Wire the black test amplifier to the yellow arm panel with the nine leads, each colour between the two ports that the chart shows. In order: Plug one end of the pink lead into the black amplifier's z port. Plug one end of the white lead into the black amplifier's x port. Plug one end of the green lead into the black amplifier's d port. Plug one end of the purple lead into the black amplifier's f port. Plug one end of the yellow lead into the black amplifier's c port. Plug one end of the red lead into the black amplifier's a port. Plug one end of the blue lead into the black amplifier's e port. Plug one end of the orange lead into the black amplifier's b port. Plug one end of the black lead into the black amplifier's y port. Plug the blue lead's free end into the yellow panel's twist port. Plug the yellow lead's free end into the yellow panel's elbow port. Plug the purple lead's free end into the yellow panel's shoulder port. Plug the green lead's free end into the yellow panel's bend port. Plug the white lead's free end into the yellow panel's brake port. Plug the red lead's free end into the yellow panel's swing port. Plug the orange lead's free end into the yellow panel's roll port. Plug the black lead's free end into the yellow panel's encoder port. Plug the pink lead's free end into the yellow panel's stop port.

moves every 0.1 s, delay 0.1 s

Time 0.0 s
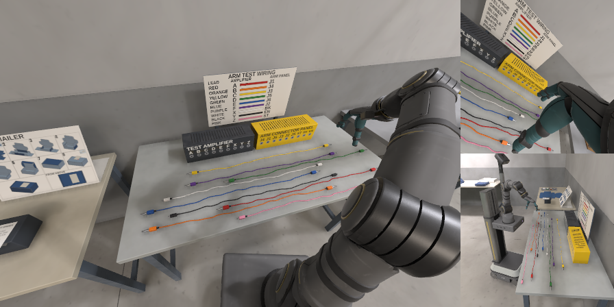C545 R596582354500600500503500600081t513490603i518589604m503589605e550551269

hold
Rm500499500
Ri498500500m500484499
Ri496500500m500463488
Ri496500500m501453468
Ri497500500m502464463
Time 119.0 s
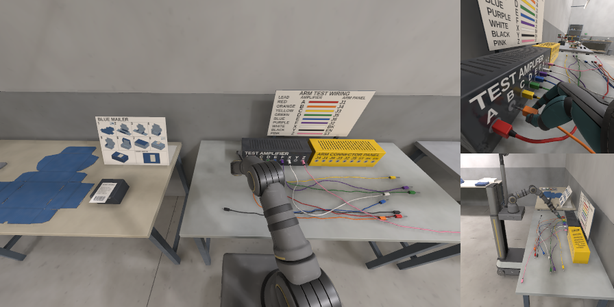C545 R533679401501575566600500499003t514529604i513551605m506538553e522593313

hold
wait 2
R501500505t500511496i502488495
R501500510501499500500t500512496
R500500514501500500500
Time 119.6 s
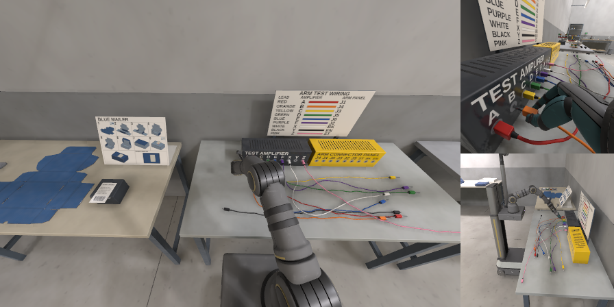C545 R533679402500575567600500499003t514529604i513550605m506538553e523594313

R498500514501501500500
R498499515500502500500t501513496i502487496
R499500515t502516494i503484494
R499499516t503518493i503481492
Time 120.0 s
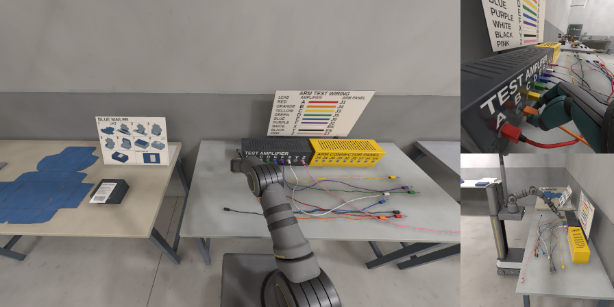C545 R533679405501574567600500498002t512530604i513551605m506538553e523597315

R500499515t504519492i504479491
R500499512t504520491i504478489
Rt505521490i505476488
Rt505520491
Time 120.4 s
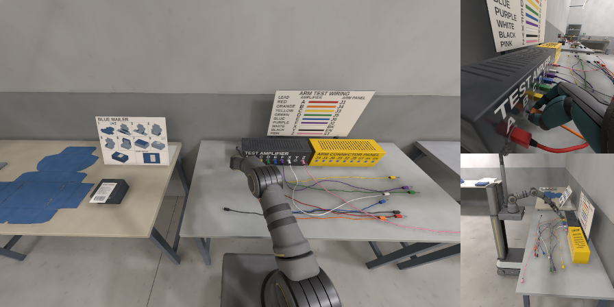C545 R533679409502575566600500498000t511534603i513549604m506538553e523600315

hold
hold
hold
R499500502t503511496i502487495
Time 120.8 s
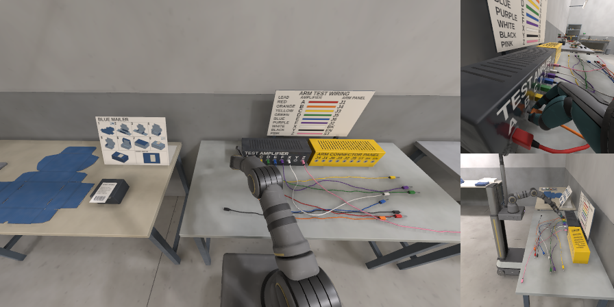C544 R540677413501575567600500499000t511532604i513550605m506538553e532598320

R499500500t500501500i500499500
R499500498t500500499i500500499
R500500496t500500499i500500499
Rt500499499i500500499
R500500497t500499500
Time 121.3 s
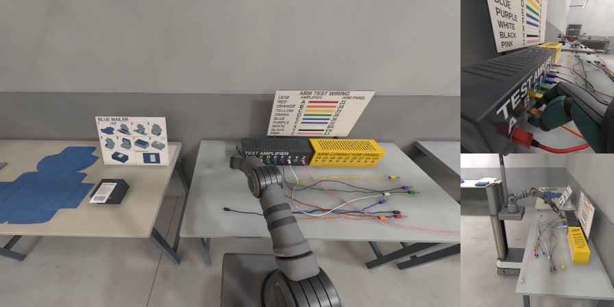C545 R533679409502574567600500498003t511530603i513554605m506538553e523599315

Rt501494500i500502500m500500502
Rt502493501i500503500m500499506
Ri500504500m500500505
Rt501497501m500500503
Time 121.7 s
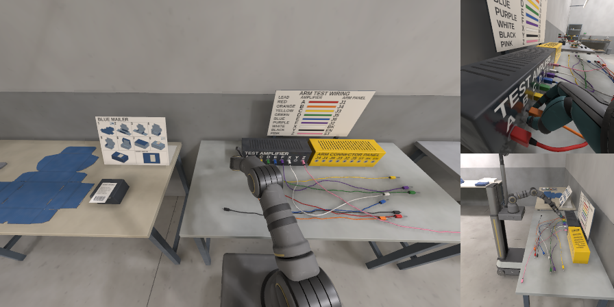C545 R532679408501574567600500498010t512524604i513556605m506537556e523599315

Ri500500501m500499503
Ri500498500m500499503
Rm499500502
Rm499500502
hold
Rm500500502
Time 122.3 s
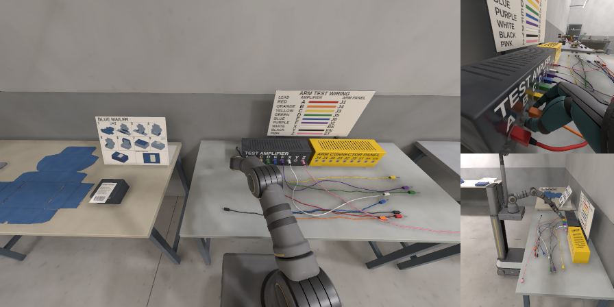C545 R532679408501574567600500498012t512522605i513556605m505536562e523599315

hold
R502500497502500500500
R502500494504500500500
R503500491505500500500e492492496
R503500491505500500500
R503499493
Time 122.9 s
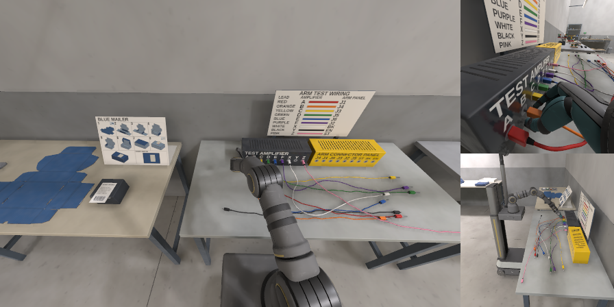C545 R533679406502572569600500498012t512522605i513556605m505536562e522597314

hold
hold
R501500499
hold
